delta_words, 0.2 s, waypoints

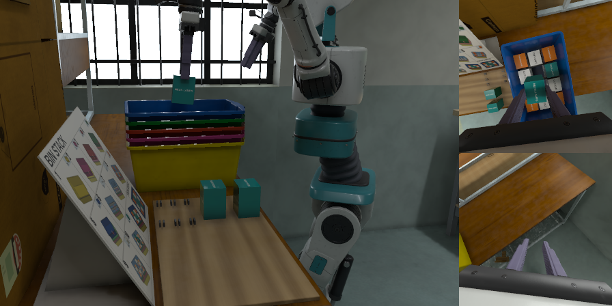R 74 122 1848, -45 89 6, 50 20 84, 38. L -126 111 1227, -9 100 -3, -16 1 99, 51. Base. Camera 1330, 0 27 96, 100 -2 0

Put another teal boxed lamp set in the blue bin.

R near 1 tipaway 0 L left 23 down 30 away 10 tipaway 1 ccw 5 tipleft 1 close 6 B500500500
